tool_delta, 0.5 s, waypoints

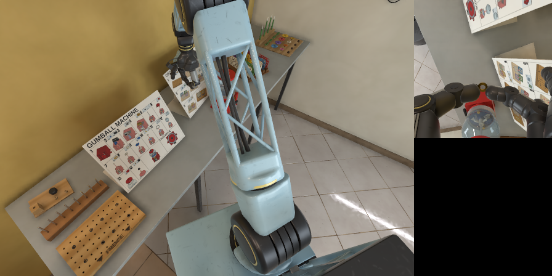R -88 623 801, 0 100 0, -61 0 79, 7, tips 0 -17 158, 30 100 173, 0 14 160, -30 100 174. Base. Camera 919, 0 80 60, 100 0 0

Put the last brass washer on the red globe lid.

R304503510500500498493t500502498i500500500m500496498r500500500 B500500500
